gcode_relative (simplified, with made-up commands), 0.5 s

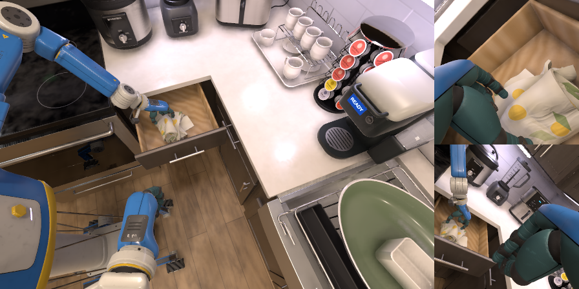R 442 -36 1169, 10 33 -94, 27 90 34, 0, tips 9 42 121, 21 46 124, 3 52 126. L 461 419 832, -2 -1 -100, -99 -17 2, 46, tips 15 -5 124, 15 -88 126, 6 -44 74. Base. Camera 552 -143 1609, 13 42 -90, 96 -28 0

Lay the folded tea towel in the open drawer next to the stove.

T1 M100 (thumb) 1.0 -0.5 -0.6
T2 G91 G1 X0.5 Y0.6 Z-13.9 A0.1 B-0.6 C0.0 S46.0
